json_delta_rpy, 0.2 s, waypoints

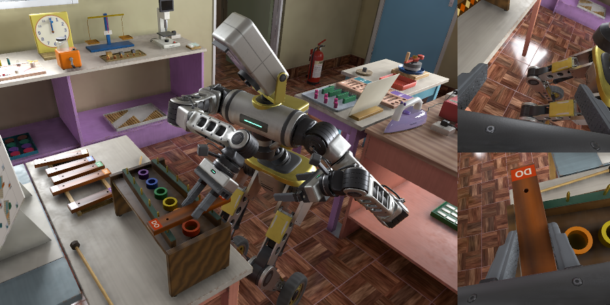R 527 121 989, 72 -18 -67, -24 -97 0, 37. L 245 239 959, -1 -85 -52, -100 -1 3, 110. Base. Camera 1016 625 1599, -66 -53 -53, -64 77 4

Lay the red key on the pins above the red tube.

{"right": {"position": {"x": -0.2, "y": -1.4, "z": -7.6}, "grip": 0.00}, "left": {"position": {"x": -0.3, "y": 0.1, "z": 0.1}}}
